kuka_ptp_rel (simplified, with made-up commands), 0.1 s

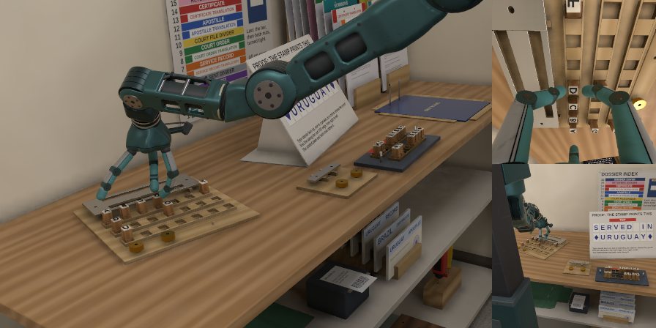R joints -20 53 45 -35 -83 -110, 654 150 57, 1 5 -100, -65 76 3, 91, tips 0 -24 152, 21 12 152, -99 57 134. Torso joints 604. Base. Camera -237 947 519, 59 -74 -34, -80 -60 -8

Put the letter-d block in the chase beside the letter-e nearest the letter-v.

PTP_REL {A1 -0.05, A2 0.07, A3 -1.07, A4 -0.10, A5 0.79, A6 0.62}
